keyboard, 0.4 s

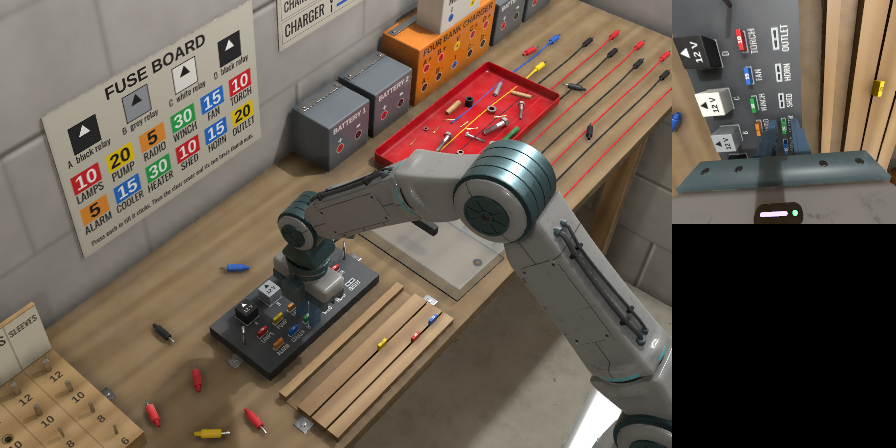R -34 1113 861, -1 100 0, 75 1 -66, 18. Base. Camera 1150, 1 72 69, 100 -1 0

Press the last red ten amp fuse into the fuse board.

> d1 r5
